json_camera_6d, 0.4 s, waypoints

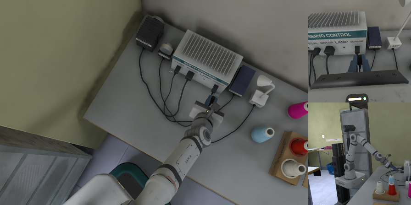R 223 -9 1052, 37 -56 74, 89 43 -12, 13. Base. Camera 1120, 0 -22 -98
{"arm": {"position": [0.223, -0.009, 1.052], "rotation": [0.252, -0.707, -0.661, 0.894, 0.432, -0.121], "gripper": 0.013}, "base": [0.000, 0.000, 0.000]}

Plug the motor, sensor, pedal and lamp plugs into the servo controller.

{"arm": {"position": [0.183, -0.035, 1.064], "rotation": [0.270, -0.700, -0.662, 0.883, 0.454, -0.121], "gripper": 0.000}, "base": [0.000, 0.000, 0.000]}
